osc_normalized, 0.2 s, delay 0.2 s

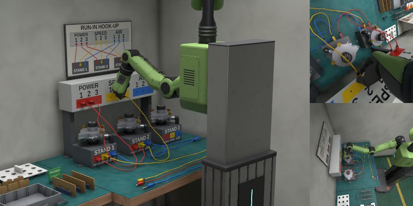R 737 -119 268, 64 -43 -64, -14 75 -65, 1, tips 16 35 125, 16 58 126, 6 45 63, -10 43 56. Base. Camera -1167 1240 733, 76 -62 -21, -64 -77 -1

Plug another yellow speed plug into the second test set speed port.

[0.004, 0.000, 0.001, 0.000, 0.000, 0.000, 0.99, -0.002, 0.006, -0.007, 0.001, -0.006, -0.005, 0.000, 0.000, 0.000, 0.000, 0.000, 0.000, 0.000, 0.000, 0.000]
